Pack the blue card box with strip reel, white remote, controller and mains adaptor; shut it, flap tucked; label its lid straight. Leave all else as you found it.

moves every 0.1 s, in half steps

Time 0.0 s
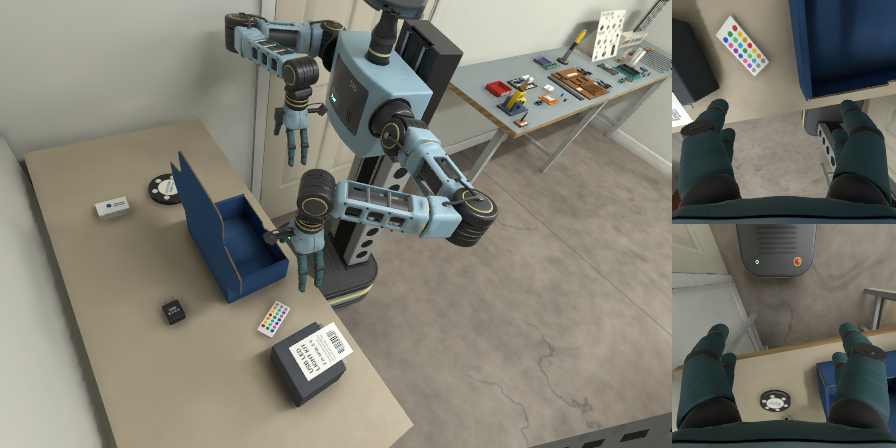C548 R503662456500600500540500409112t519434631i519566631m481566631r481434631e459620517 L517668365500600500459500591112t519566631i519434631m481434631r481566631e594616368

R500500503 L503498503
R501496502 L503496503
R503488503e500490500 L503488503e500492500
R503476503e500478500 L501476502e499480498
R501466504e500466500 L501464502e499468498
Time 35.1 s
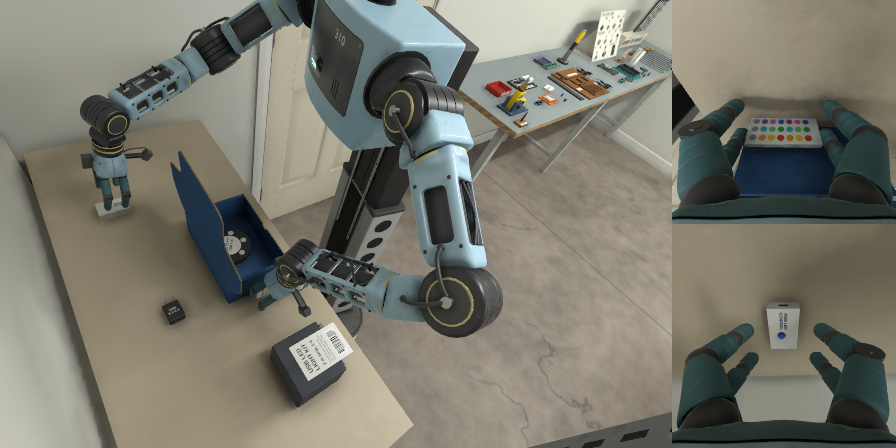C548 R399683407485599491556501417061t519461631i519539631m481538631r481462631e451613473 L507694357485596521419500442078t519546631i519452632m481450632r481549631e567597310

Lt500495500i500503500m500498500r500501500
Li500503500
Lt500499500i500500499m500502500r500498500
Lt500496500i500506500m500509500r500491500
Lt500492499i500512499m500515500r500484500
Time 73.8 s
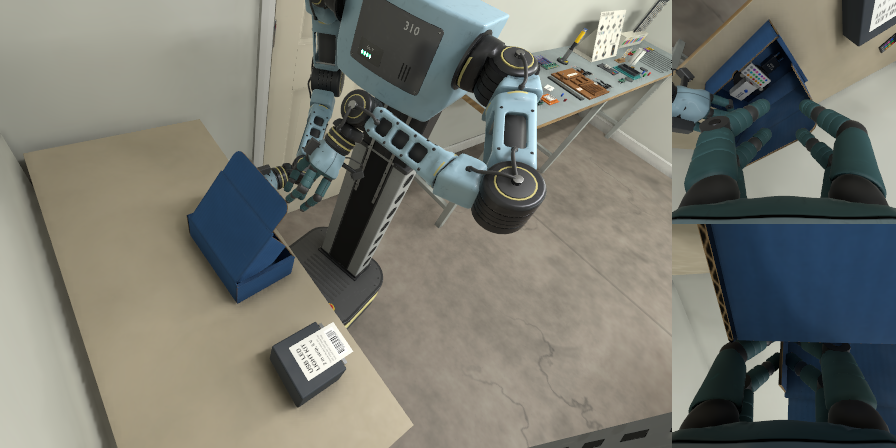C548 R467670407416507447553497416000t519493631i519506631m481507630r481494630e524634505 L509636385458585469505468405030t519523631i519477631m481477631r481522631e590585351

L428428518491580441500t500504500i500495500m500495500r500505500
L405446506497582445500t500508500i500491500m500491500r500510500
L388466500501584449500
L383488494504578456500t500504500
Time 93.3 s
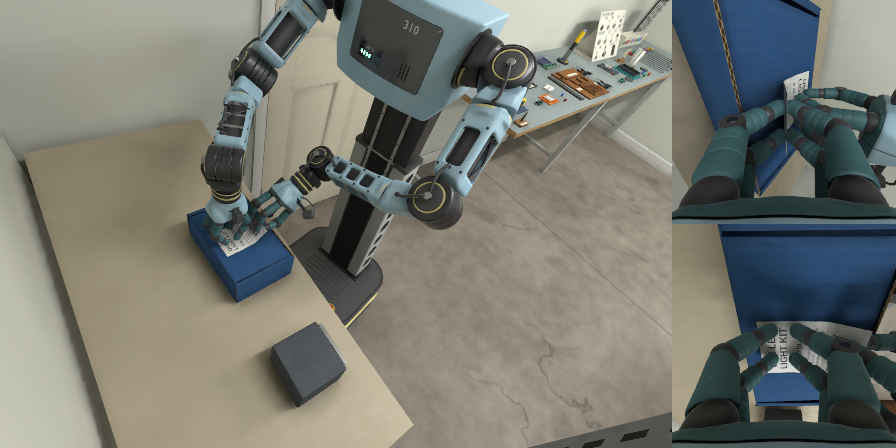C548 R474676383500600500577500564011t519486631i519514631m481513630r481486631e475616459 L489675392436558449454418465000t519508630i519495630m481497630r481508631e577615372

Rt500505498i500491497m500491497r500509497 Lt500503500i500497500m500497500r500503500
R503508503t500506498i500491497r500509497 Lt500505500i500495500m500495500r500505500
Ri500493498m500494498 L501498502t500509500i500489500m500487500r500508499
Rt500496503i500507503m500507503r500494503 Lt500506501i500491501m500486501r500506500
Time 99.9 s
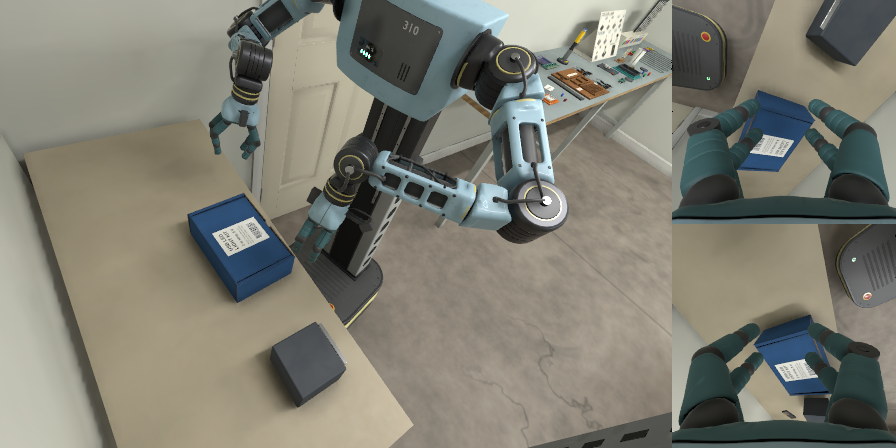C548 R467650429481597484595522524049t519467632i519533631m481533631r481468631e465617510 L521650364482597485459478411050t519533632i519467631m481467631r481533631e605592352

R500500503
hold
hold
R500500503
hold
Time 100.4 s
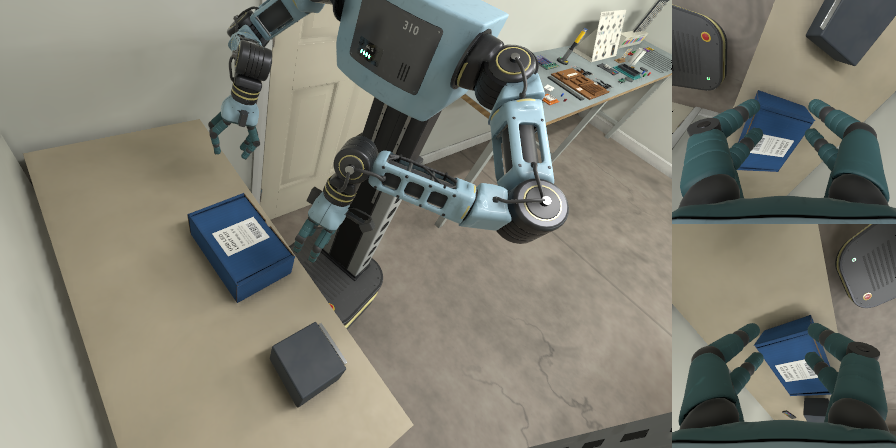C548 R467650429481597484595522524049t519467632i519533631m481533631r481468631e465616511 L521650364482597485459478411050t519533632i519467631m481467631r481533631e605592352

hold
hold
hold
hold
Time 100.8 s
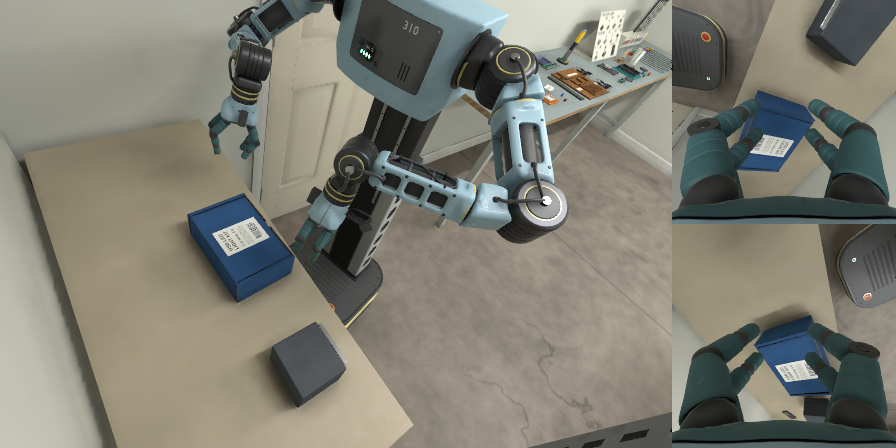C548 R467650429481597484595522524049t519467632i519533631m481533631r481468631e465616511 L521650364482597485459478411050t519533632i519467631m481467631r481533631e605592352

done
